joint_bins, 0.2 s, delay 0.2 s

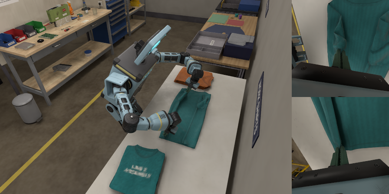R joints 112 51 -99 101 -81 89 -43, 442 -279 843, -32 1 -95, 95 3 -32, 4. L joints 106 41 -79 99 98 -103 -40, 459 202 909, -30 -2 -95, 94 -16 -30, 3. Torso joints 402. Base. Camera 780 -1192 2013, -36 68 -64, 90 44 -3

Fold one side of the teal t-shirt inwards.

125 121 128 114 136 137 122 4 125 117 126 101 126 125 94 4 128 128 128 128
